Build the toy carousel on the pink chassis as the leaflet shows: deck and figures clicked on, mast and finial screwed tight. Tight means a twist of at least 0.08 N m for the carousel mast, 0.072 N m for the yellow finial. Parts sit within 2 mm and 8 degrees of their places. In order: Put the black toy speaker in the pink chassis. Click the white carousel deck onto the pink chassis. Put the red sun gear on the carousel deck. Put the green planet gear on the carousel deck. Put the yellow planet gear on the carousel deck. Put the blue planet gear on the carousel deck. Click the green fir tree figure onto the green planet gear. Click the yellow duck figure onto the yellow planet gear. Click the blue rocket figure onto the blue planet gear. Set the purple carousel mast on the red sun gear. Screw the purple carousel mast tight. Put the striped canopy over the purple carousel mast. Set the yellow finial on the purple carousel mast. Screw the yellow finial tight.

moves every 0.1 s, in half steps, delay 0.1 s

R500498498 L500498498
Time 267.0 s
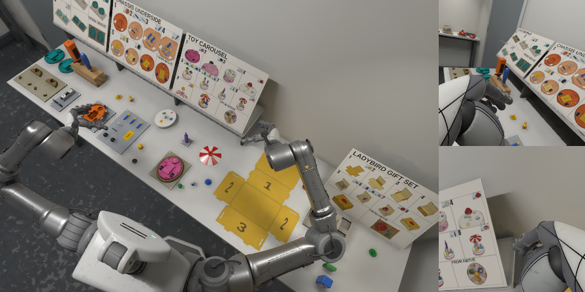C561 R549723390439564546569515571104t509490633i525612635m507613635r489613631e605730285 L393723402555563555569503427104t509510633i525388635m506387635r489387631e314740335

Ri499500500m500498500
Ri497500500m499479498r500489501
Ri494500500m498453484r499455493
Ri493500499m500443458r499437468
Rm501461455r500449443
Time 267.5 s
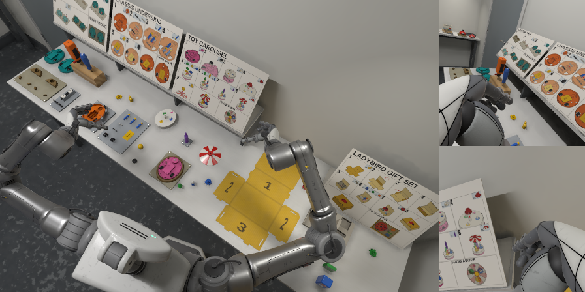C561 R549723390439564546569515571081t509490633i519612635m505562616r488565621e605730285 L393723402555563555569503427104t509510633i525388635m506387635r489387631e314740335

Rm502484469r500478451
Rr501496479
Rm500499493r501500494
Rm500500495r501500497
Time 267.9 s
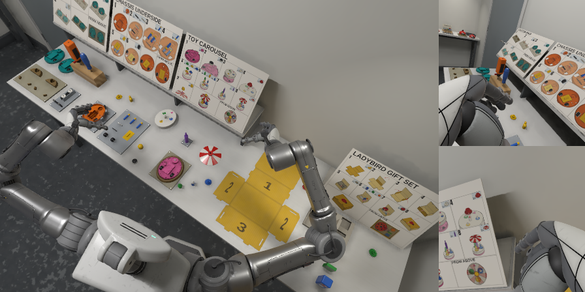C561 R549723390439564546569515571074t509490633i517612634m507547584r489543575e605730285 L393723402555563555569503427104t509510633i525388635m506387635r489387631e314740335

R496500498t501503501i500493502
R464514498501490492500t501507501i500490502
R426532499502480484500t502510501i500488501
R403542502500474480500t502510500i500489500
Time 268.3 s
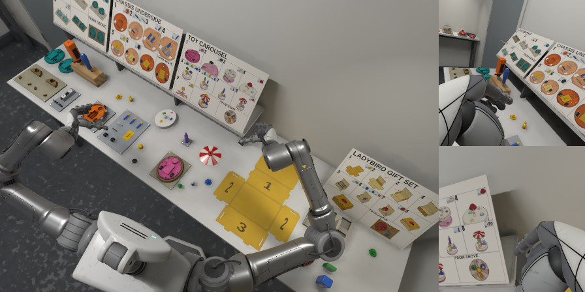C561 R542727390439567542565511575061t510497634i517602636m507547580r489543571e604731289 L393723402555563555569503427104t509510633i525388635m506387635r489387631e314740335

R401544502500472480500t502509499i500490496
R401542500500472480500t502509497i500490493
R402542498500472482500t502509494i499490490
R399540500502472482500t503509492i500491492
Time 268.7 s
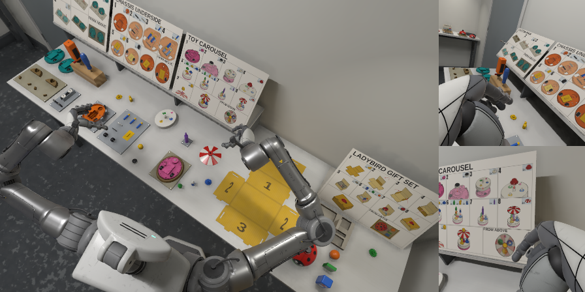C561 R524735390442575532552503585043t512509632i517588630m507547580r489543571e600733298 L393723402555563555569503427104t509510633i525388635m506387635r489387631e314740335

R399540500502472480500t502509491i500496495
R399540500500472480500t502510494i500496498
R401542500500472480500t500502497i500496500
R401542500500472482500t500500499 L500498496
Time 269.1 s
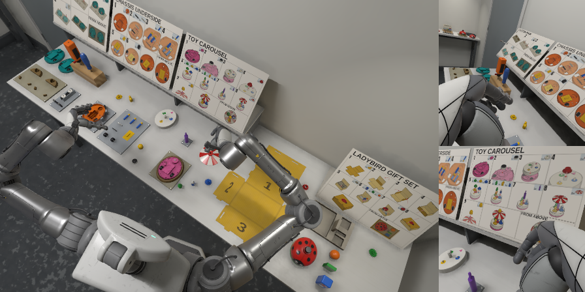C561 R500746390449584520531496595027t515521622i517580623m507547580r489543571e590735315 L393723402555563555569503427104t509510633i525388635m506387635r489387631e314740335

R401540500502472482500t500499500e441512567
R401540500502474480500t500502500e435512569
R402540498502474480500t500500501
R400540498500472480500t500504499i501495498m500500499r500501499
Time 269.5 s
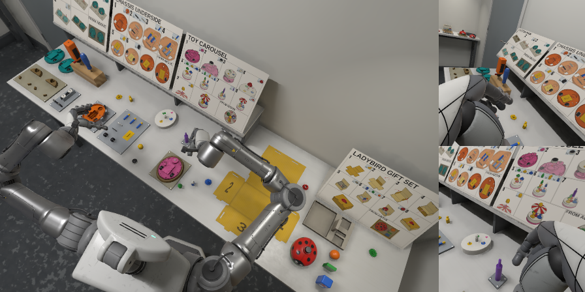C561 R482754390457589513514493599026t515520622i517578624m507547580r489543571e580736326 L393723402555563555569503427104t509510633i525388635m506387635r489387631e314740335

R401540500500472480500t500501500i500500499m500501500r500501500
R399542500502472482500i500501500m500501500
R399540500502474482500t500501500m500500501
R402540498502474482500i500501501e411504547
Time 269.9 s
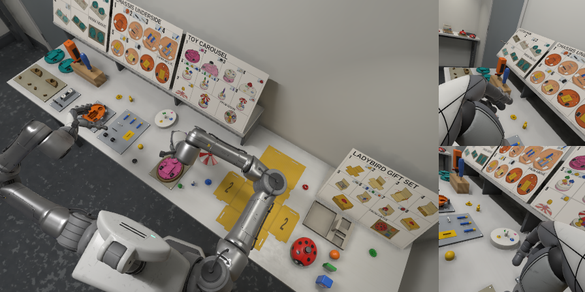C561 R459764390470595505490492599025t515521622i517577623m507548580r489544571e560736341 L393723402555563555569503427104t509510633i525388635m506387635r489387631e314740335

R400540498502474480500t500502500e406506545
R402544498502472482500
R402546498502472482500
R403544500502472482500
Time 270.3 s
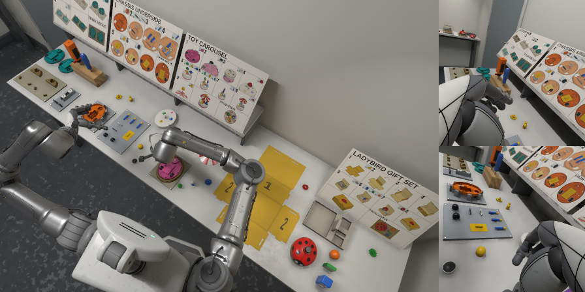C561 R439774390484599501469494595023t515523622i517578624m507547581r489544571e540736350 L393723402555563555569503427104t509510633i525388635m506387635r489387631e314739335

R403546498502474482500
R405548498502474482500
R412548497502476484500e400514510
R442548499501484490500
